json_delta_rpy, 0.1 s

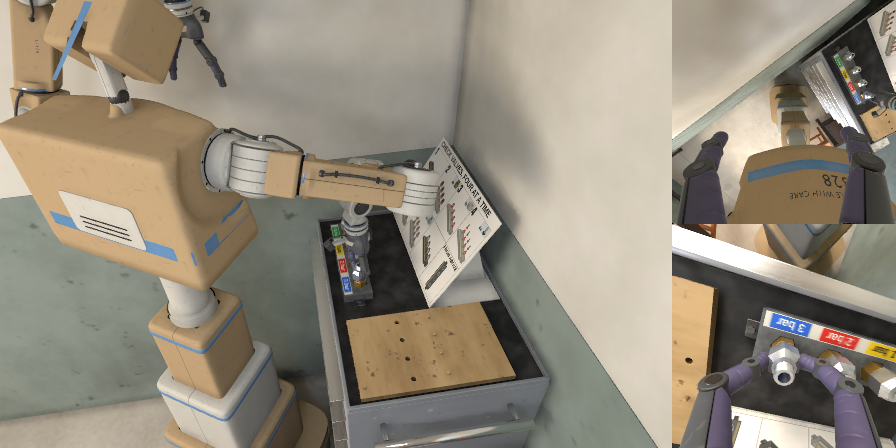R 249 -373 70, 1 0 -100, 70 72 0, 29, tips 0 -23 145, 0 23 146. L 295 60 535, 0 0 -100, 0 -100 0, 126, tips 0 75 146, 0 -74 147. Base. Camera -552 -729 941, 69 36 -63, 42 -91 -6

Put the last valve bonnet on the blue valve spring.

{"right": {"position": {"x": 0.4, "y": -0.5, "z": 0.1}, "rotation": {"roll": 0.0, "pitch": 0.1, "yaw": -12.3}, "grip": 0.11}}
